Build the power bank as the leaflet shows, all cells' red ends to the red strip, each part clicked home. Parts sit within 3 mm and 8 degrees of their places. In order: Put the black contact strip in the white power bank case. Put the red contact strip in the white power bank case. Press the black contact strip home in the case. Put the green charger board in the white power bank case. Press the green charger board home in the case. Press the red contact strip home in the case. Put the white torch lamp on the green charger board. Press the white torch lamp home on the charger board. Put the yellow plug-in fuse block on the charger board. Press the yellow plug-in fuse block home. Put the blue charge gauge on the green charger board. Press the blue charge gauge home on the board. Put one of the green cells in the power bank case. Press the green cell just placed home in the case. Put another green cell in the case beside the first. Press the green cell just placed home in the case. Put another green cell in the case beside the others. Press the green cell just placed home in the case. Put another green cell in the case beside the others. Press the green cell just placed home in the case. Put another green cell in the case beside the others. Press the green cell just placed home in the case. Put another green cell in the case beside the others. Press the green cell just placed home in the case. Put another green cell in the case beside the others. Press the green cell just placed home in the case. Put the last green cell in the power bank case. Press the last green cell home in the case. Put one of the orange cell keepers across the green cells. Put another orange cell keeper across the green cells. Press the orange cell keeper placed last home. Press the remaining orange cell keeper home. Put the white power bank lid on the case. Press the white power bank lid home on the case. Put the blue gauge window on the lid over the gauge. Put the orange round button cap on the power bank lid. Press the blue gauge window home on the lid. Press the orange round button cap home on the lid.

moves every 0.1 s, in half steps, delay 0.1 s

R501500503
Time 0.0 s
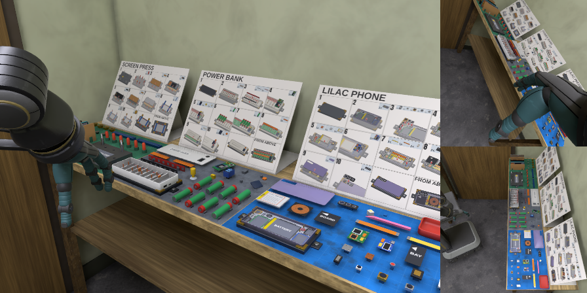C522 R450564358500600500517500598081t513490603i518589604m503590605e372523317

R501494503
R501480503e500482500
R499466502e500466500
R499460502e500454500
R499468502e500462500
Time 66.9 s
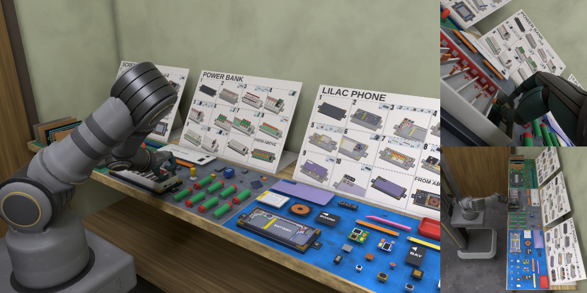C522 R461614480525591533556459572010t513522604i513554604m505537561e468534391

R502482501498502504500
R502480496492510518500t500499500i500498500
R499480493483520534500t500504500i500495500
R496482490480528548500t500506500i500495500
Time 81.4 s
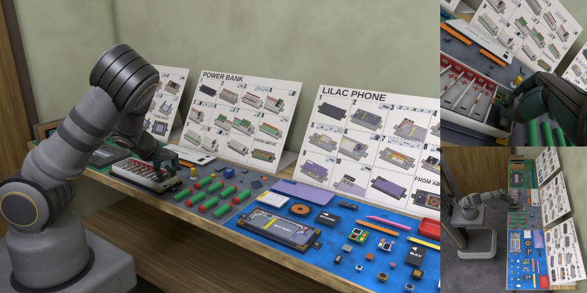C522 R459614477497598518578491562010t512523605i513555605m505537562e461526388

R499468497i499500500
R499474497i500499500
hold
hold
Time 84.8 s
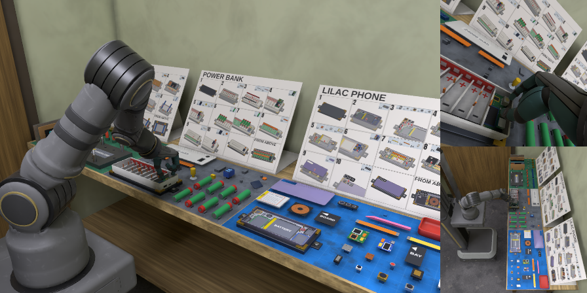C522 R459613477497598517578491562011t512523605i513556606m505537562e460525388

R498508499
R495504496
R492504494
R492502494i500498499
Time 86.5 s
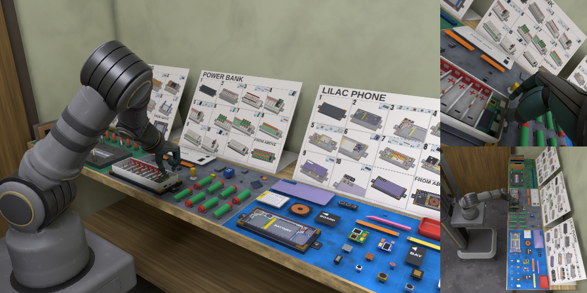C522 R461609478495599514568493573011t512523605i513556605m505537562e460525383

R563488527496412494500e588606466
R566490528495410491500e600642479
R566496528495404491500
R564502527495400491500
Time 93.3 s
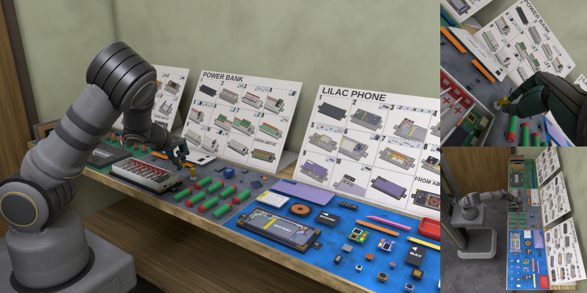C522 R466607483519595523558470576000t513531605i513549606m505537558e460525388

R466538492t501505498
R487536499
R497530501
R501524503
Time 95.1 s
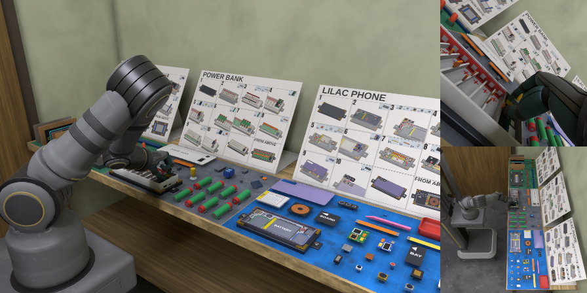C522 R457615482523592532555461574004t513528605i513552606m505537558e465531395

Rt500495500i499506500
Rt500495500i499506500m500500502
Rt500495500i499507500
Rt500495501m500500502
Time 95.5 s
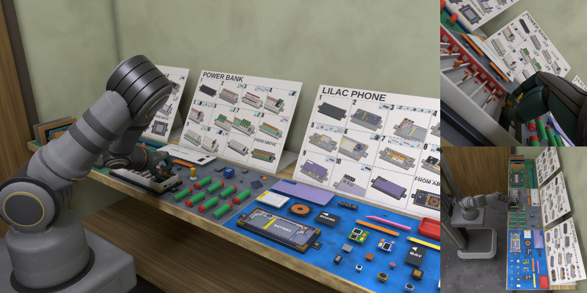C522 R457615482523592532555461574007t513525604i513553604m506537560e465531395

R502496501t500495501i498507501
R502492501t500495501i498508501
R503486499498500506500i499507502
R503476499494500515500t500499501i499507502
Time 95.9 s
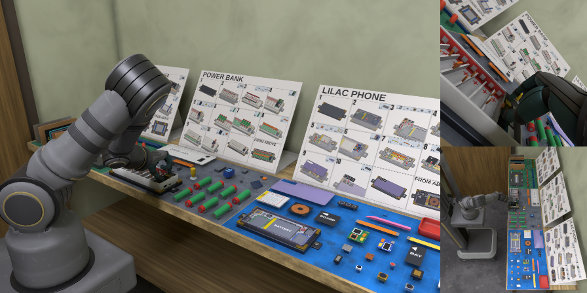C522 R457615482523592531555461574012t513521604i513555604m506537562e465531395

R503472493483502530500t500502500
R499472487473502549500i500499500
R495476487474502552500i500496499
R494482493484500539500i501495499
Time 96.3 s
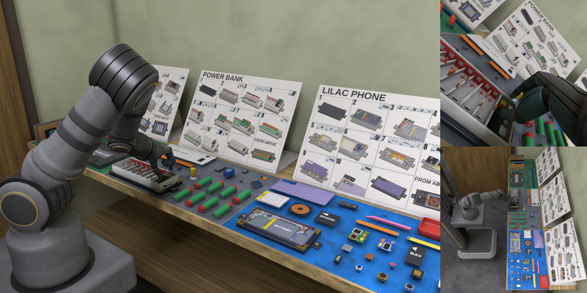C522 R457611480505598521562480576014t513522605i512560606m506537562e461526388

Rt500501500
hold
hold
R502500501
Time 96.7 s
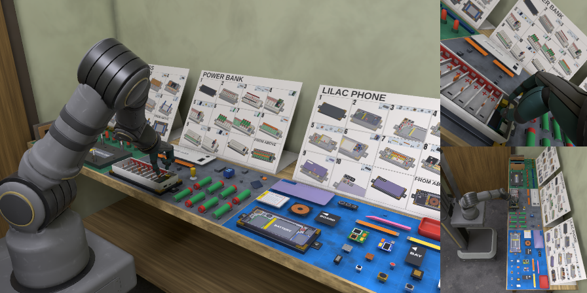C522 R456609479493598516563492577011t513523605i513556605m506537562e458524384

R502502501500496500500
R507510499500476500500
R510518498500454500500
R512522497502448501500
R510520498502454501500
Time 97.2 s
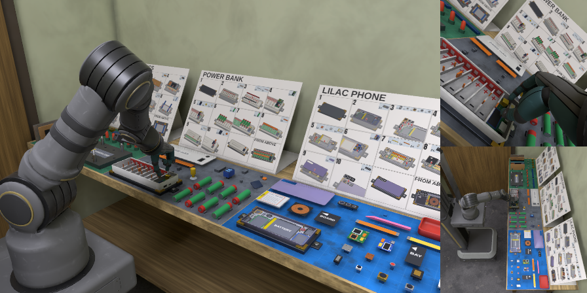C522 R456610479491598515554492584011t513523605i513556605m506537562e460525383

R505518498502472501500
R503514499
hold
R500504500500502500500
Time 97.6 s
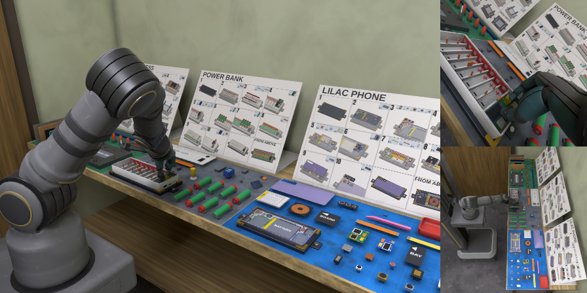C522 R457614478488598514536491593011t513523605i513556605m506537562e463527381

R497504501498512499500
R495504502498524499500
R495502502500532500500
R495502502500536500500
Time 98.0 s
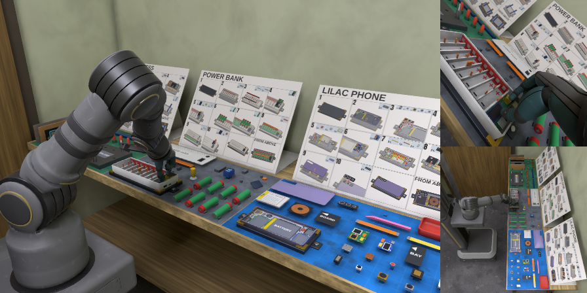C522 R457614479489598514541491591011t513523605i513555605m506537562e464528382

R495502502500538500500i499500501
R495502502500536500500
R497502503500526500500
Ri500501500
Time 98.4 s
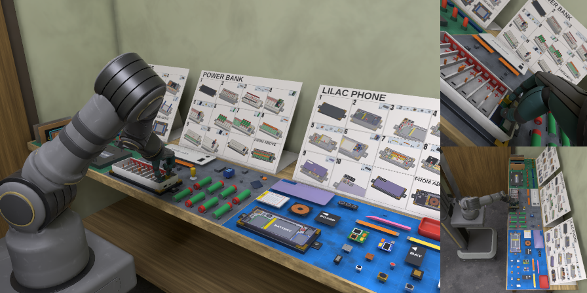C522 R456614479493598517558491581011t513523605i513555606m506537562e464529384

R500500500499506502500
R500496500
R500490500
R500486500
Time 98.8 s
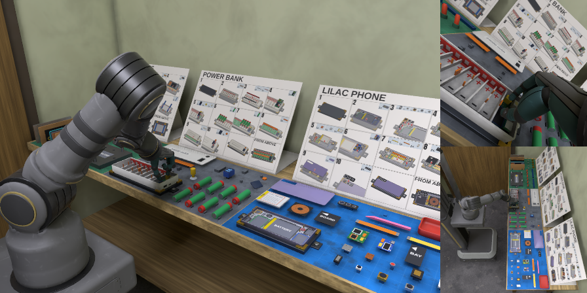C522 R456614479493598517563491577011t513523605i513555606m506537562e464529385

R501478498
R503474499
R503480499
hold
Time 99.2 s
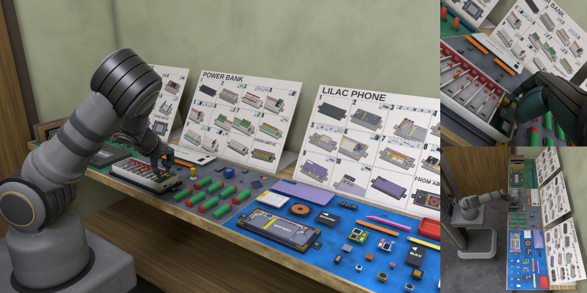C522 R456611479493598517563491577011t513523605i513556606m506537562e463527384

R500496500
hold
hold
hold
R502510501
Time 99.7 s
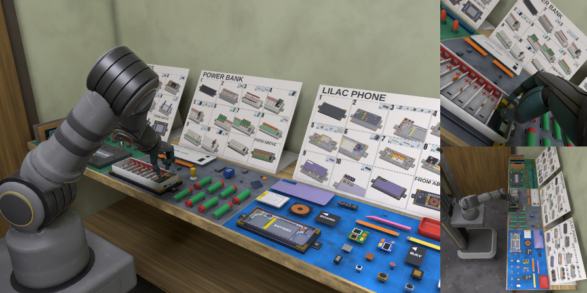C522 R456609479493598517563491577011t513523605i513556606m506537562e462527383

R500522500
R500528500
R500528500
R500524500
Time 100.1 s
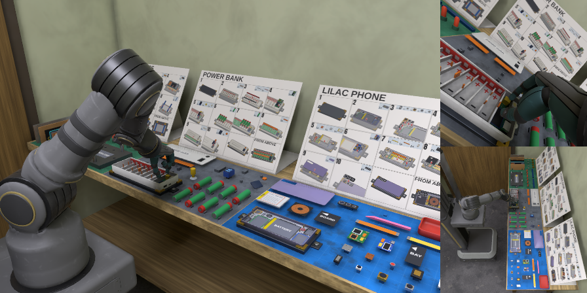C522 R456612479493598517563491577011t513523605i513556606m506537562e463528385

R500520500
R501520498
R501524498
R502526501
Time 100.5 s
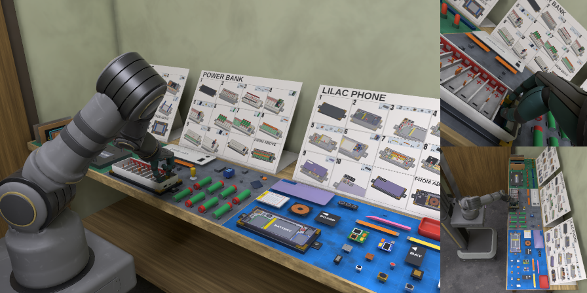C522 R456614479494598518563490577011t513523605i513556605m506537562e465529386

R504526502
Ri500500501
R502522501
R498508499
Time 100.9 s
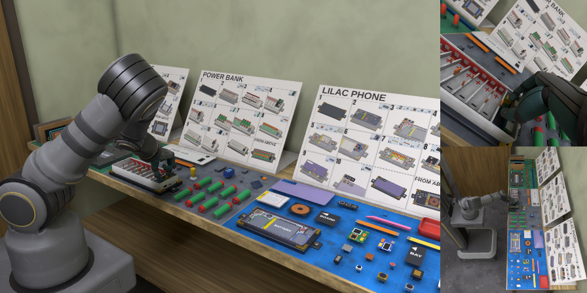C522 R456614480495598519563489577010t513523605i513554604m506537562e465530386

R499492497i499503501
R499476497
R500464500e471472486
R500468500e476476490
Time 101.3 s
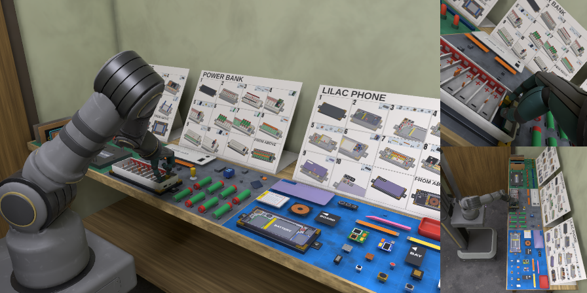C522 R456612479494598517563491577011t513523605i512556605m506537562e464528385

R500482500i500499500e485486494
Re496496498
hold
hold
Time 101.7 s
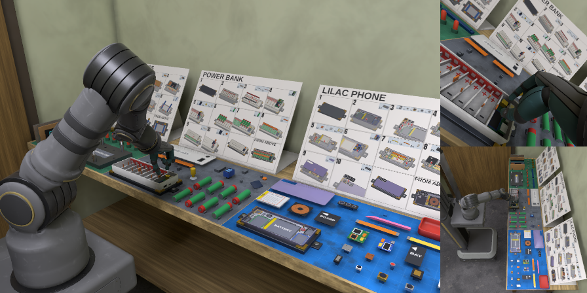C522 R456609479493598517563491577011t513523605i512555605m506537562e461526384

R502510501
R504518502
R504524502
R503522503
R502520501
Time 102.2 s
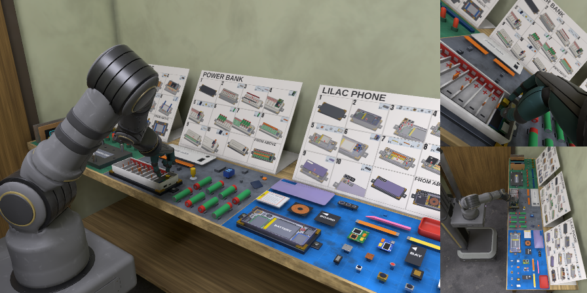C522 R456611479493598517563491577011t513523605i512555605m506537562e462527385

R502514501
R499508497
R496504494
R495504491
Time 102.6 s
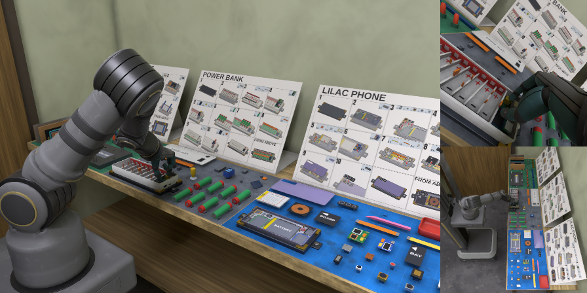C522 R456614480493598517563491577011t513523605i512555605m506537562e463528386

R493502491
R494496493
R497488497i501497499
R503478503i501497499
